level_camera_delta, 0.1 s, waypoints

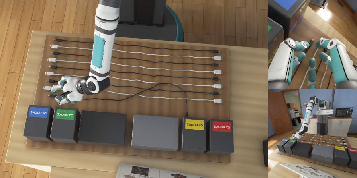R -314 1334 423, -72 69 6, 29 22 93, 38, tips 0 -27 147, 26 -9 147, 15 22 147, -16 22 146, -25 -8 146. Base. Camera 1412, 0 95 31, 100 0 0

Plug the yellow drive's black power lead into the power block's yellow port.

R475515508500500501501t500501499i500500500m500500500r500500500l500499500 B500500500
